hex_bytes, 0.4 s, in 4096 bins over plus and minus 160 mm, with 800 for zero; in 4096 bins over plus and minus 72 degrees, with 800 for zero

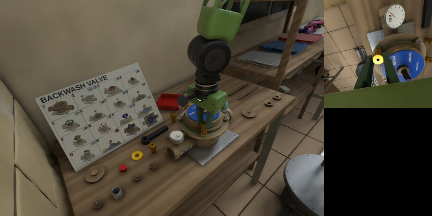R 102 391 434, 0 100 0, -62 0 79, 25. Base. Camera 529, -6 57 82, 99 11 0

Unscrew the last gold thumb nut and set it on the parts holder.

8047FD7FF8017FF40ADF8800800800
